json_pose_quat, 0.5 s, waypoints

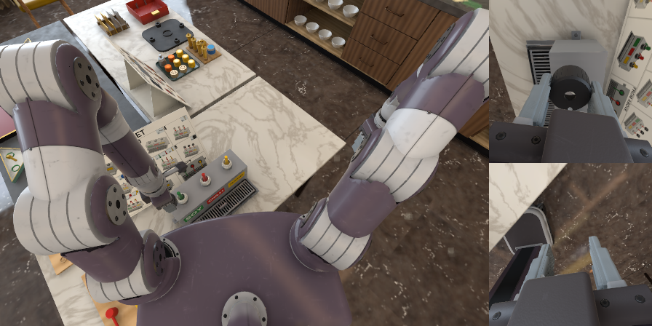R 330 -457 1070, 0 0 -100, 1 -100 0, 48. L 265 199 998, -1 2 -100, 93 37 0, 50. Base. Camera 3 -12 1693, 46 -7 -88, -15 -99 0
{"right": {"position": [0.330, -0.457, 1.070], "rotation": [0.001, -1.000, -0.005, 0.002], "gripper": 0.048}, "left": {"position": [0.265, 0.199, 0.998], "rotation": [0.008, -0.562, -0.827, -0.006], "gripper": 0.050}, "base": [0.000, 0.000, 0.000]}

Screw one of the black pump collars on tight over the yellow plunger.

{"right": {"position": [0.331, -0.457, 1.069], "rotation": [0.001, -1.000, -0.005, 0.003]}, "left": {"position": [0.333, 0.107, 1.003], "rotation": [0.004, -0.519, -0.855, -0.002], "gripper": 0.044}}
